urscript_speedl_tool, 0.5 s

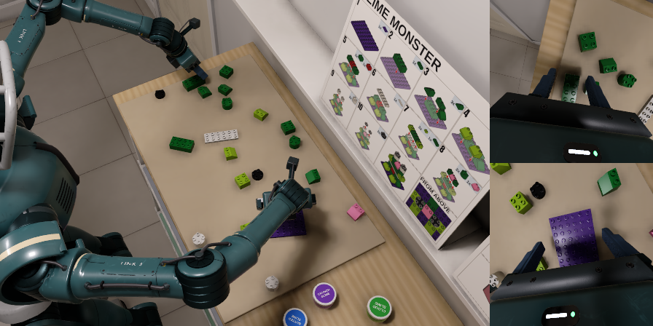R 56 1179 667, -4 90 43, 100 0 9, 110. L -183 1180 1143, 37 91 21, 51 0 -86, 57. Base. Camera 1242, -3 83 56, 100 4 0

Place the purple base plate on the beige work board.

speedl(in_tool([-0.021, 0.006, 0.033, -0.01, 0.00, 0.02]), a=5) # right
rq_move(0) # right
speedl(in_tool([-0.044, 0.011, -0.015, 0.03, 0.00, -0.06]), a=5) # left
rq_move(164) # left
set_base([0.000, 0.000, 0.000])
